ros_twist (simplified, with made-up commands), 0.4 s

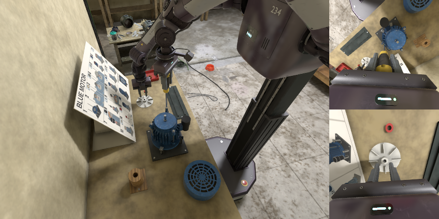R 535 -337 65, 1 0 -100, -100 1 -1, 26. L 445 -61 358, -1 1 -100, 67 74 0, 33. Base. Camera 577 473 821, -14 -65 -75, -97 25 -3

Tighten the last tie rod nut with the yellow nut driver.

right_twist: {linear: {x: 0.000, y: 0.000, z: 0.000}, angular: {x: 0.00, y: 0.00, z: 0.00}}
right_gripper: {position: 0.026}
left_twist: {linear: {x: 0.003, y: 0.003, z: 0.001}, angular: {x: 0.00, y: 0.00, z: -1.12}}
left_gripper: {position: 0.000}
cmd_vel: {linear: {x: 0.000, y: 0.000}, angular: {z: 0.000}}
